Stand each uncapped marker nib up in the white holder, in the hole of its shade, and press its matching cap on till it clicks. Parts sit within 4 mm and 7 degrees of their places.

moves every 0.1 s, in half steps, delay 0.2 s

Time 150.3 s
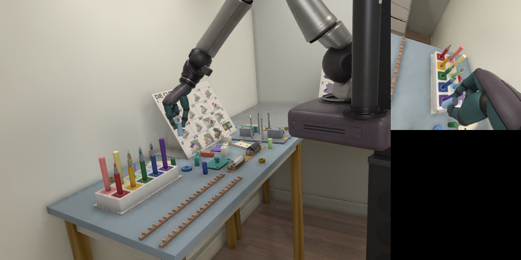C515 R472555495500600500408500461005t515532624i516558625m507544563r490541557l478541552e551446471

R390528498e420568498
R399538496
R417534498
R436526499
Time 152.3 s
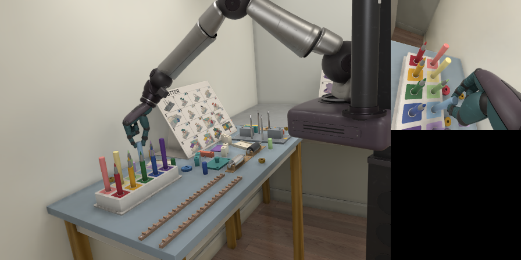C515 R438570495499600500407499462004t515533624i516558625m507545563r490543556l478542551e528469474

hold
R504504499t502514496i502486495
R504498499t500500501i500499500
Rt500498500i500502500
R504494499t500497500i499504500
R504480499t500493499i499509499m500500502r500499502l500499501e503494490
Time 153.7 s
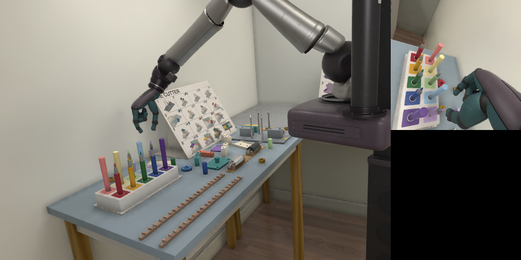C515 R448559505499600500408499461017t515524624i515569625m506543571r490540562l479540558e534461477

R554606555m500500502r500500502
R541610540m500501502r500500502
R530608528e472556547
R518590514e475550533
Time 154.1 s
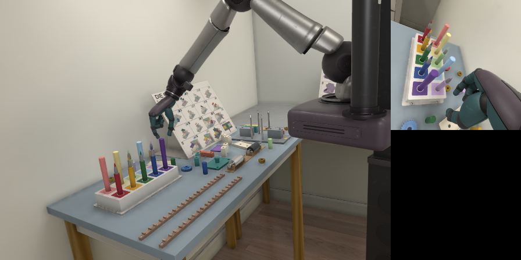C515 R459572517500600500408500460016t515525624i515569625m506543572r490540565l478539559e534464486

R510566507e479542522
R504538502
hold
hold
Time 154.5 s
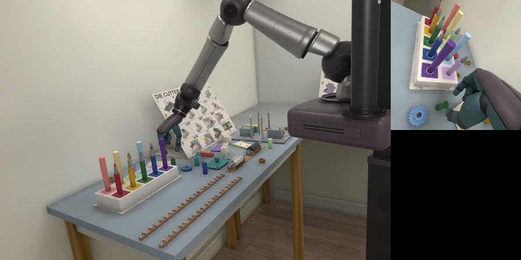C515 R462588521500600500408500460017t515525624i515569625m506543574r490540566l478539559e530472493

hold
hold
R504512499
R504526499
R504536499500498500500
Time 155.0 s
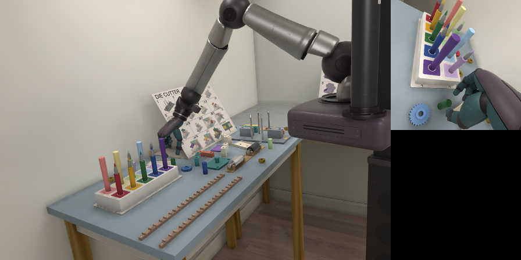C515 R462590521500600500408500460017t515525624i515569625m506543574r490540566l478539559e530474494

R502534499
R502522499
hold
hold
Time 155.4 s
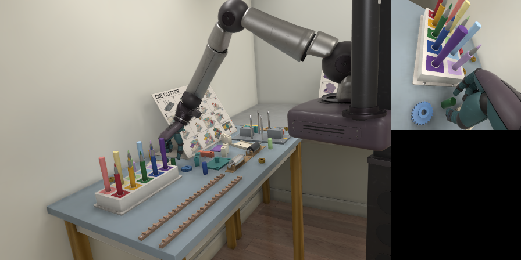C515 R463596521500600500408500460017t515525624i515569625m506543574r490540566l478539559e529477496

hold
Rt500504500i500496500
hold
Ri500496500
Rt500503500i500496500
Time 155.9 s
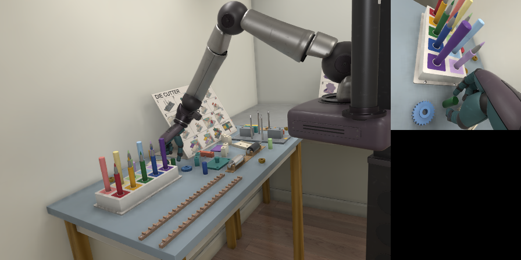C515 R463597521500600500409500460016t515525624i515568625m506543574r490540566l478539559e528478496

Rt500503500i500496500
Rt500503500i500495500
Rt500503500i500495500
Rt500503500i501495500
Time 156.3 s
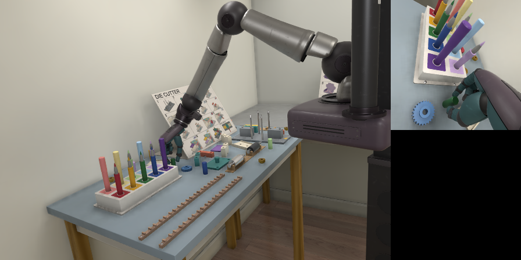C515 R463597521500600500409500460009t515530624i515563625m506544574r490540566l478539559e528478496

Rt500501500i500498499
Rt501505499i501495498m500500499r500500499l501500499
Rt501510497i501491496m500500497r500500497l501500497
Rt501511497i501490497
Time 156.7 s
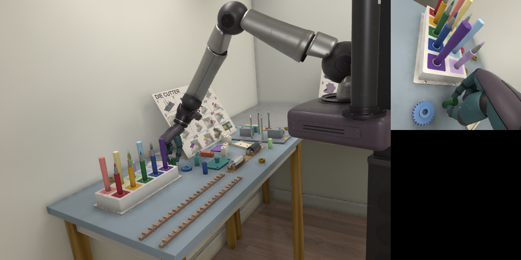C515 R463597521500600500409500460006t515531624i516560626m506544574r490540566l478539559e528478496

R503496500t501512497m500500497r500500497
R503478500t501511497m500500497r500500497l501500498
R503454500i502490497m500500497l501500498
R502422499m500500497r500500497l500500498e517454473
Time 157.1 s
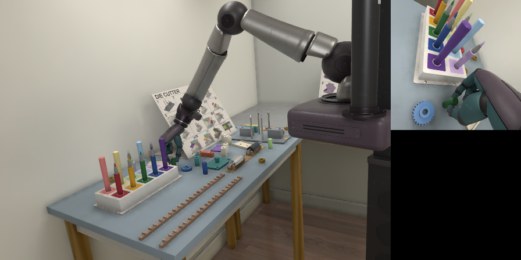C515 R463597521500600500409500460005t515532624i516559625m506544571r490540563l479539557e528478496

R503396498m500500497r500500497l500500498e526440464
R503376498e531434458
R503368498500502500500t502510497m500500497r500501497l500501498e538432458
R497366490e539436455
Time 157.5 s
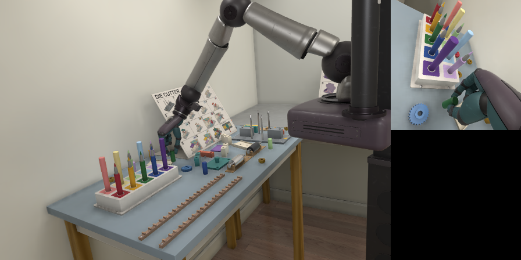C515 R463586521500600500408500460004t515532624i516559625m506544568r490540560l479539554e531471493

R491370474e538442450
R480388445m500501498r500501499l500501499e531452443
R468412417e522462438
R459444394e511476436
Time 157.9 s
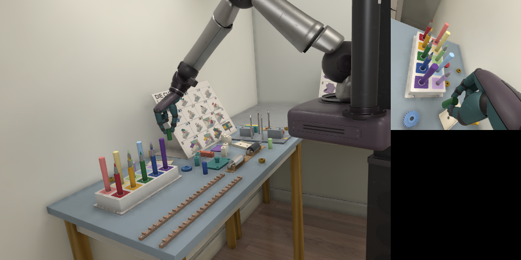C515 R462564519500600500408500460004t515533624i516559625m506544565r490541557l479540552e538460485

R453472383500502500500t502510497m500500499r499501499l500501499
R451500380
R451520380
R454532388
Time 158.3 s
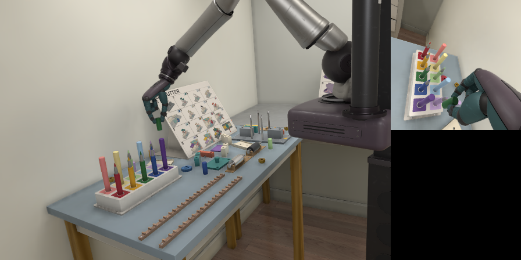C515 R455552504500600500408500461005t515533624i516559625m506545563r490541557l478541551e540454474

R459536399
R467530420e478522462
R478522442
R488512467
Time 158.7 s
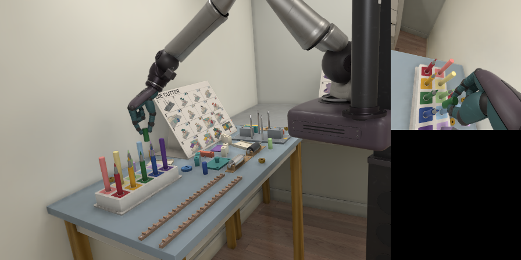C515 R446557484500600500408500461005t515533624i516559625m506545563r490542556l478542551e537457467

hold
hold
hold
R503504498496500505500t503513496i502487495r500501500
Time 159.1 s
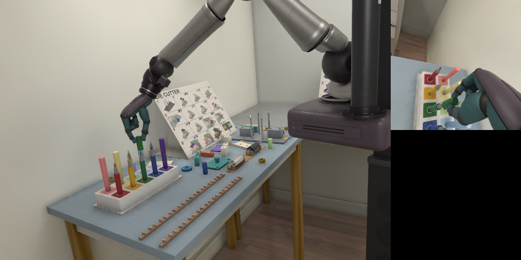C515 R443560477500600500408500461005t515533624i516559625m506545563r490542556l478542551e535459463

R504510499493500510500t504521492i503479491m500500501r500501501l501499501
R503526500t504526489i504474488r500501500
R504538502t504527489
R503544500l500500499
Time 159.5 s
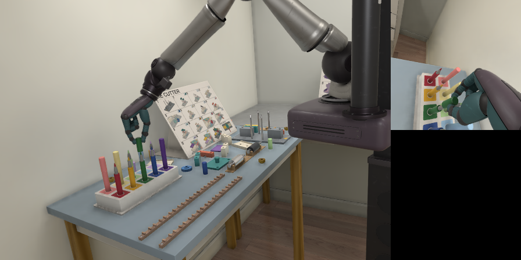C515 R443562477497600498408496461004t516533624i516559625m507545563r490543556l478542551e535459464

R503540498m500500499
R503532500i504474488
R503524500
R503514500
